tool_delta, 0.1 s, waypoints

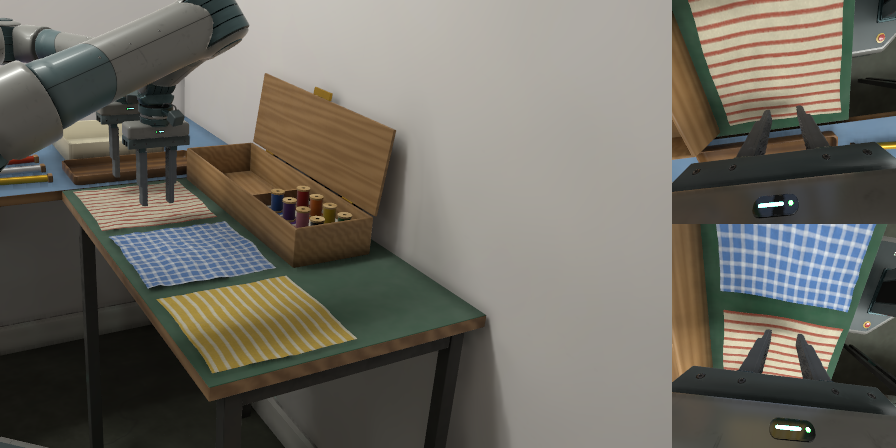R -338 570 1501, 0 100 0, -85 0 -52, 46. L -440 569 1668, 0 100 0, -85 0 -53, 46. Base. Camera 1382, 3 37 93, 100 -8 0

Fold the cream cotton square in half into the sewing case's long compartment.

R497500511500500500500 L500500510500500500500 B500500500
